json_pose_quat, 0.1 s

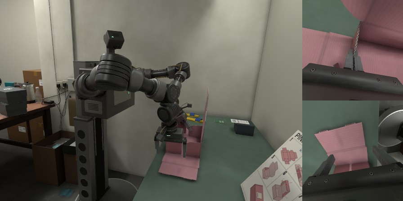R 508 -245 81, 5 20 -98, -100 -4 -6, 110. L 543 139 53, 62 2 -78, 4 -100 1, 2. Base. Camera 663 -970 493, -33 92 -23, 94 34 3
{"right": {"position": [0.508, -0.245, 0.081], "rotation": [0.090, -0.720, 0.687, 0.048], "gripper": 0.110}, "left": {"position": [0.543, 0.139, 0.053], "rotation": [0.000, -0.944, -0.024, -0.330], "gripper": 0.002}, "base": [0.000, 0.000, 0.000]}

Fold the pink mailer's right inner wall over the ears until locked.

{"right": {"position": [0.491, -0.307, 0.088], "rotation": [0.120, -0.712, 0.684, 0.098]}, "left": {"position": [0.544, 0.145, 0.046], "rotation": [-0.045, -0.939, -0.039, -0.339], "gripper": 0.000}}
